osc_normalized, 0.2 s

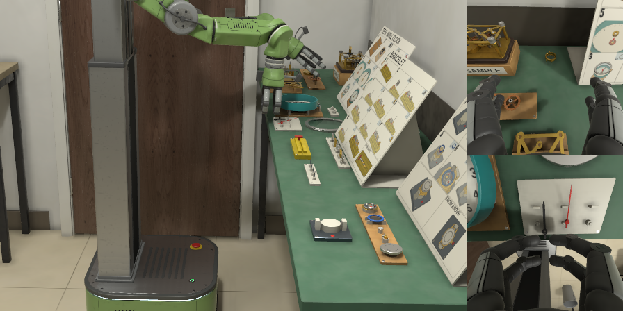R 388 -110 28, -6 0 -100, 1 -100 0, 12, tips 18 -14 131, 18 14 131, -18 14 131, -18 -14 131. L 591 328 95, 82 -3 -57, -4 -100 0, 126, tips 18 79 144, 18 -79 144, -18 -79 144, -18 79 144. Base. Camera 268 -2130 587, 0 94 -33, 100 0 2

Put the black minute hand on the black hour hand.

[0.001, -0.003, -0.065, -0.011, -0.008, 0.007, 0.81, 0.000, 0.000, 0.000, 0.000, 0.000, 0.000, 0.000, 0.000, 0.000, 0.000, 0.000, 0.000, 0.000, 0.000, 0.000, 0.000, 0.000, 0.000, -1.00, 0.000, 0.000, 0.000, 0.000, 0.000, 0.000, 0.000, 0.000, 0.000, 0.000, 0.000, 0.000, 0.000, 0.000, 0.000]
